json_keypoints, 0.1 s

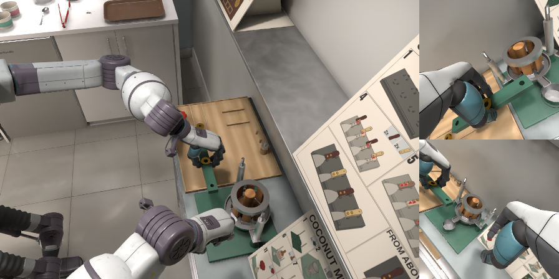R 724 -381 243, 1 0 -100, 94 33 1, 17, tips 22 32 153, 23 85 155, 9 54 92. L 779 -68 151, 1 2 -100, -100 0 -1, 26, tips 22 -35 153, 30 -81 154, 6 -82 155. Base. Camera 633 -705 1027, 16 63 -76, 98 -22 2
{"right": {"points": [722.7, -380.8, 363.5, 706.0, -387.0, 243.4, 741.2, -374.5, 243.6], "thumb": [21.5, 31.7, 152.8], "index": [22.6, 85.1, 154.9], "middle": [8.6, 53.8, 92.5]}, "left": {"points": [777.6, -70.9, 270.6, 756.2, -68.1, 150.4, 802.3, -68.2, 151.0], "thumb": [21.7, -34.9, 152.8], "index": [30.3, -81.1, 154.3], "middle": [5.7, -81.7, 155.0]}, "base": [0.0, 0.0, 0.000]}

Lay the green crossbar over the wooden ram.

{"right": {"points": [723.2, -379.8, 364.0, 706.0, -386.0, 244.0, 741.1, -373.5, 244.1], "thumb": [21.7, 31.2, 152.8], "index": [22.5, 84.8, 154.8], "middle": [8.5, 54.1, 92.4]}, "left": {"points": [786.6, -120.7, 316.3, 772.6, -118.7, 196.1, 804.0, -118.8, 196.5], "thumb": [23.8, -60.9, 144.6], "index": [29.4, -64.3, 149.1], "middle": [6.0, -72.3, 151.3]}}
